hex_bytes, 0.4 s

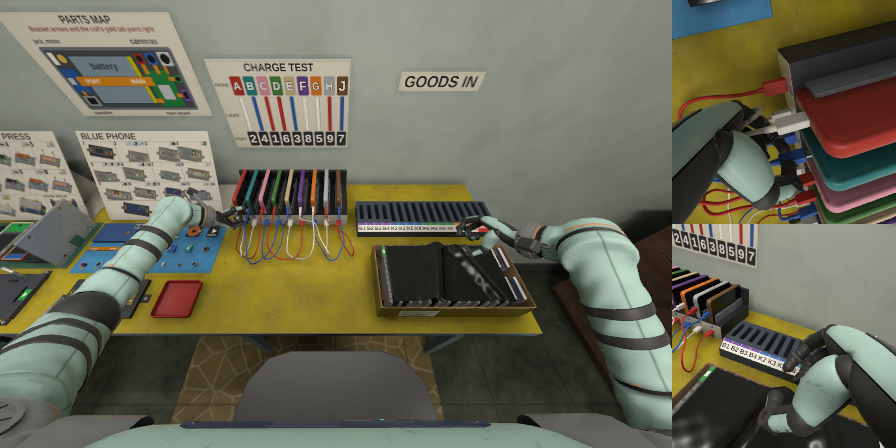R 280 427 283, -57 82 2, 4 0 100, 14, tips 14 21 90, 14 58 92, 5 37 63. L -282 554 483, 82 8 56, 2 -99 12, 2, tips 13 -29 91, 15 -49 93, 5 -38 53. Base. Head 0 49. Camera 1442, 0 79 62, 100 0 0

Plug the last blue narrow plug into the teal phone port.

8007F77FC800800800D3180080080080080080080080080081F8098148407FE79FFEC800800800800800800800800800800800800800800
